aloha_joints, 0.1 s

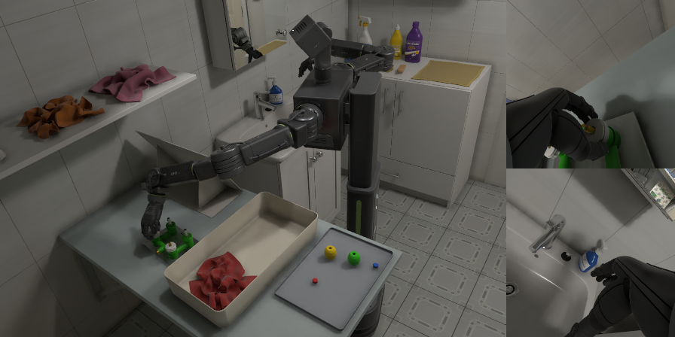R joints 91 131 -82 127 -100 64 -155, 273 -536 207, 0 0 -100, 90 -43 0, 81, tips 13 -10 103, 18 89 104, 3 90 105, -11 90 102, -24 88 86. L joints 93 62 -115 67 62 -75 104, 532 578 64, 0 0 -100, -3 -100 0, 33, tips 13 -16 105, 20 -61 106, 5 -62 106, -8 -33 55, -18 -33 50. Torso joints 741. Base. Camera -319 1431 1038, 37 -75 -55, -92 -37 -11
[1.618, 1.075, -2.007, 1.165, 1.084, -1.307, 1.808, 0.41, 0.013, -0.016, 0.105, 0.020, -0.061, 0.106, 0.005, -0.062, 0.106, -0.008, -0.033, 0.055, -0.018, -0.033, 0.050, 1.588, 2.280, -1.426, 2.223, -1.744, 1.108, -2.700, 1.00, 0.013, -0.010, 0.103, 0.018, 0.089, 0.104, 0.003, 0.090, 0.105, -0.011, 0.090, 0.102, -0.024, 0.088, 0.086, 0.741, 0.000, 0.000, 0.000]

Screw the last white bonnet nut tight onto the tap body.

[1.626, 1.106, -2.008, 1.207, 1.059, -1.267, 1.754, 0.22, 0.013, -0.019, 0.104, 0.020, -0.056, 0.106, 0.005, -0.061, 0.105, -0.008, -0.033, 0.055, -0.017, -0.033, 0.050, 1.588, 2.280, -1.426, 2.222, -1.744, 1.108, -2.700, 1.00, 0.013, -0.010, 0.103, 0.018, 0.089, 0.104, 0.003, 0.090, 0.105, -0.011, 0.090, 0.102, -0.024, 0.088, 0.086, 0.741, 0.000, 0.000, 0.000]
